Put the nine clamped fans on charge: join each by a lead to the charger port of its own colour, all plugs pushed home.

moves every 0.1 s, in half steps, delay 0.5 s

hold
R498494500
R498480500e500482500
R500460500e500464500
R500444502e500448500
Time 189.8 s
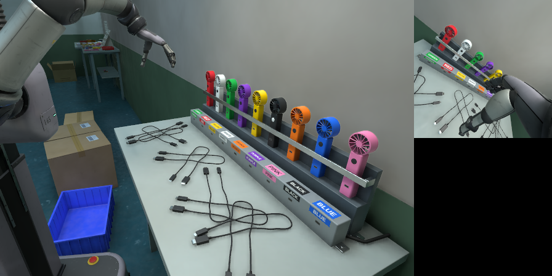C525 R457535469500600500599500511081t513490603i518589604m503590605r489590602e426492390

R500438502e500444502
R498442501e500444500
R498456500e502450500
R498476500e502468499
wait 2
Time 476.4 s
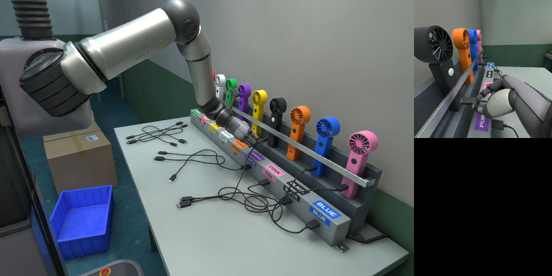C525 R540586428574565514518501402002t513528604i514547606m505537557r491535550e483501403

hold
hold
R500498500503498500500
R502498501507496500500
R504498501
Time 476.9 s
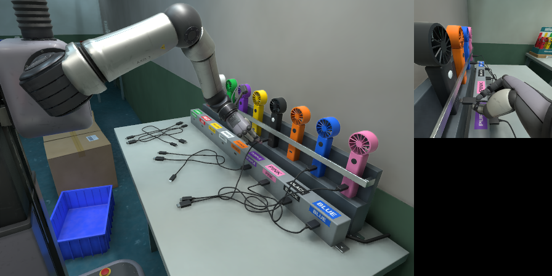C525 R540585428571570505505502400002t513528604i514547606m505537557r491535550e484503403

R505498504504498501500
R505498504
hold
R503498502
R503498502
hold
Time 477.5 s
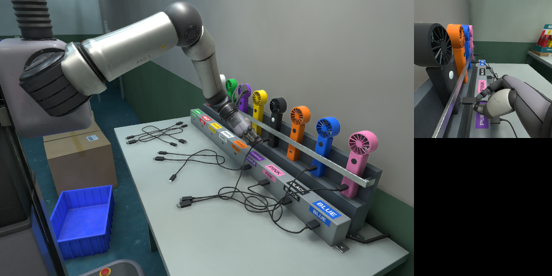C525 R540585428571570508507505400002t513528604i514547606m505537557r491535550e484503402

Rt501507499i501493498m500500499r500500499
Rt501508498i501492497
Rt501509498i501490497m500500498r500501498
Rt502510497i502488496m500500498
Rt502511496i502487495m500500498r500501498
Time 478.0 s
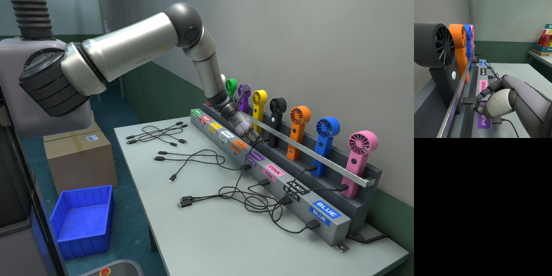C525 R541585429571570508507505400001t512528604i514547606m505537557r491535550e484503402

Ri502487495m500501498
R499498502t502510497i502488496
R497500500r500500499
R496500499t502509497i502489496
hold
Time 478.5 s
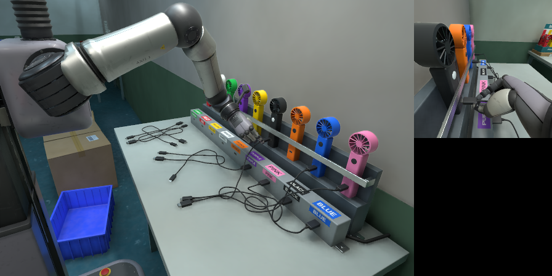C525 R541585429571570508507505400000t512530604i513547606m505537555r491536548e484503402

R499500502t501507498i501492497
Rt501505499i501494498m500499501r500499502
R503498502m500499502
R503498502m500499503r500499503
hold
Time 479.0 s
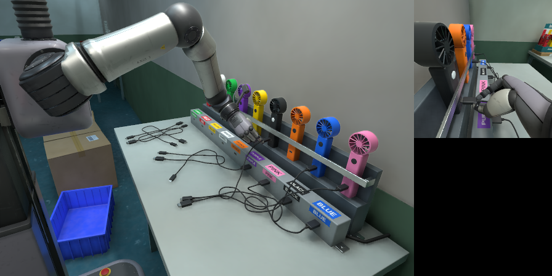C525 R541586429571570509507505400001t512529604i514547606m505538553r491536547e484503402

Rt501506499i501493498
Rt501507498i501492497
Rt501508498i501491497m500500499r500500499
Rt502509498i502489497
Rt502509497i502489496m500500498r500501498
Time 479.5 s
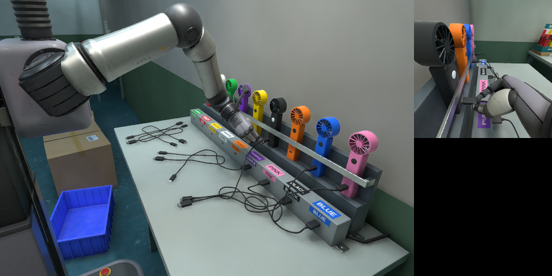C525 R541586429571570508507505400001t512529605i513547606m505537556r492535550e484504402

R499498502i502488496
R497498500t502509497m500501498
Rr500500499
R496496499
Rt501507498i501491497
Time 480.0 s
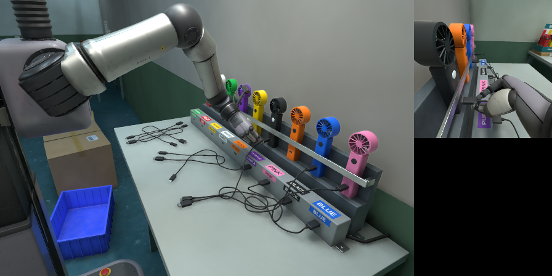C525 R541586429571570508507505400000t512530604i513548606m505537555r491535549e484504402

R497496500t501505499i501493498m500499501r500500501
Rm500499502r500499502
R500498503m500499503r500499503
R502498504
hold
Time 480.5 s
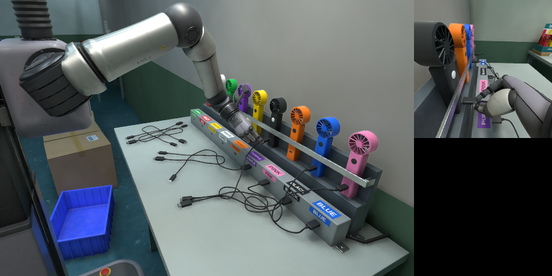C525 R541585429571570509507505400001t512529604i513547606m505538553r492536547e484503402

hold
hold
Rt501511497i502488496r500500499
R499498502t502515495i503484494m500500498r500501498
R497500500t502516494i503482492
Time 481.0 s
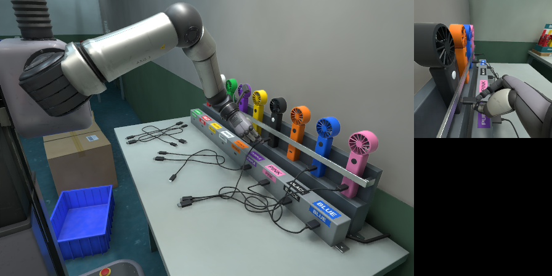C525 R541585429571570508507505400001t512529605i513547606m505537556r492535550e484503402

R497500498t502516494i503481492m500500498r500501498
Rt502516494m500501498
hold
R502500501t505510497i500489495
R503500502t504504499i499494498m500500501
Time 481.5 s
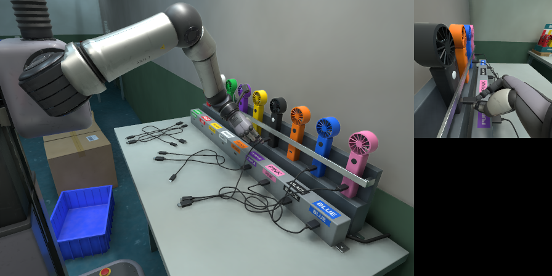C525 R541585429571570508507505400000t512531604i515547606m505537555r491536549e484503402

R505500504m500499502r500499502
R506498505
R505498506503504500500t505505499i501493497m500499503r500499503
R505498506503506500500
R507498508502502497500
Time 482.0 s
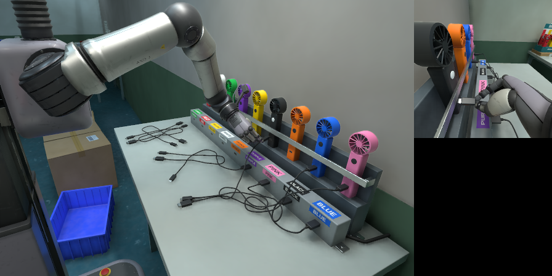C525 R541586428571570508507505400000t508533603i515543605m505538553r491536548e484503402

R508500506496494495500
R510498507498494496500
R510498507500498497500
R510496507503502500500
hold
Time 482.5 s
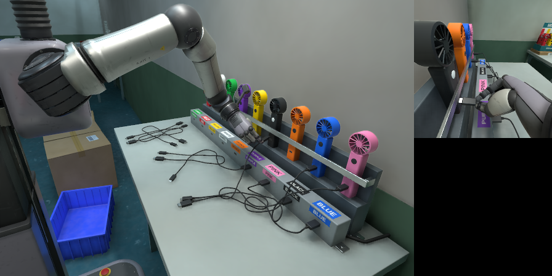C525 R541586429571570508505506400000t507534603i514544605m505536557r492535551e485504402

hold
hold
hold
R508494506
hold
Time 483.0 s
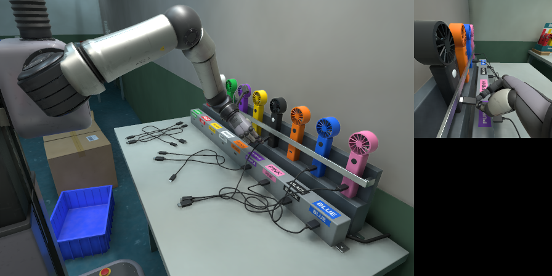C525 R541586429571569508506505400000t507535603i514545606m505537557r492535551e484504403

R511492506
R511494506
hold
hold
hold
R511496506504498501500
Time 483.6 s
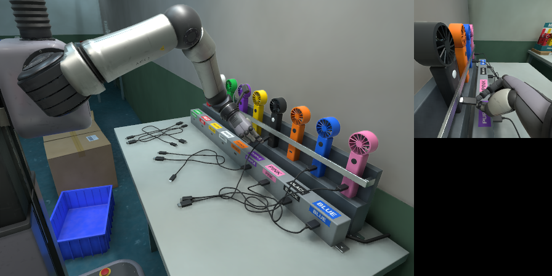C525 R541585429571570508506506400000t507535603i514545606m505537557r492535551e484504403

R512496504509494502500
R513496502512490504500
R514496501515490504500
R512496504512496501500
R511496508508502499500
R510496513502506497500
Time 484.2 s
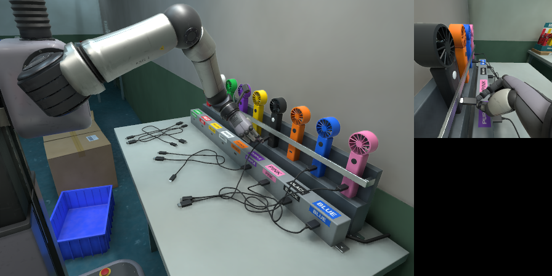C525 R541585429571570510507507400000t507535603i514546606m505537557r492535551e485503402

R510496513499508494500
R512496511498504496500
R513498510498500496500
hold
Rt507504499i502488496
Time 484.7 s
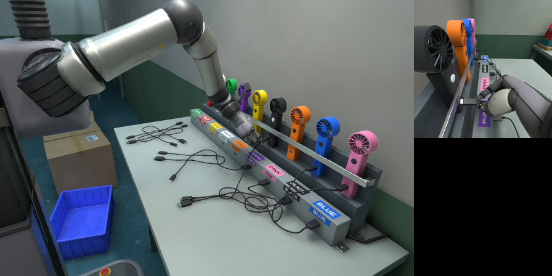C525 R541585429569570516509514401000t506536602i514546606m505537557r492535551e485502398

R514496508501498498500t507502500i502490497
hold
hold
Rt507504499i502487495
R511498508
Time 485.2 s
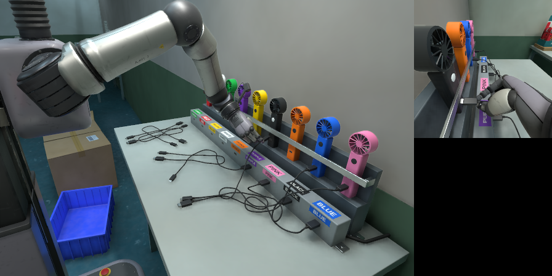C525 R541585429570570514507512401000t506536602i513547606m505537557r492535551e485502400

R510498507506500499500t507506498i502485494m500501498r500500499
R509498504509498502500t508507498i503484494r500501498
R509496502512496504500t508509497i503483493
R508496499514492505500
R509496502515492506500t507510496i502482492m500500498r500500498
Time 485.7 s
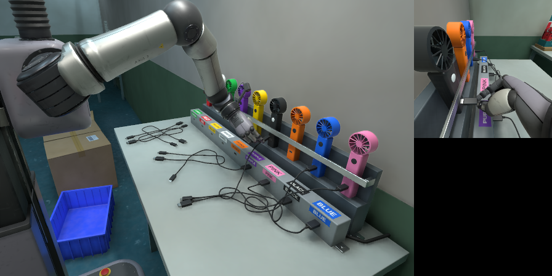C525 R541585429570570514508512401000t506536602i513547606m505537557r492535551e485502400

R508498506514496505500
R506498509509506502500
R504498511504514501500
R503498512503518500500
R505498514501518498500
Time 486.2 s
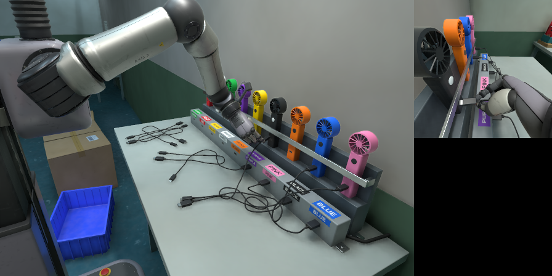C525 R541585428567571521510520403000t507536602i515545606m505538555r492536549e486500395

hold
hold
R509498504497494498500
R509498504495488496500
hold
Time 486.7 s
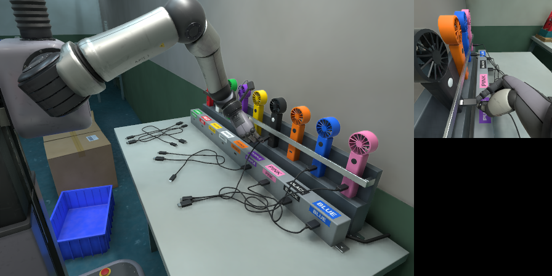C525 R541585429568571519502524403000t506536602i514545605m505538554r492535547e486501395

R508496506497494498500
R508498506
hold
R508498506
hold
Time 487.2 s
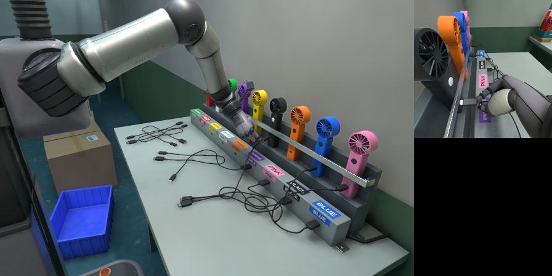C525 R541585429568571518504521402000t506536602i514545606m505538554r492535547e486501396

R507496508
R507494508
R506492509
R506490509
R507490510
R507492510t508509497i503485494r500501500
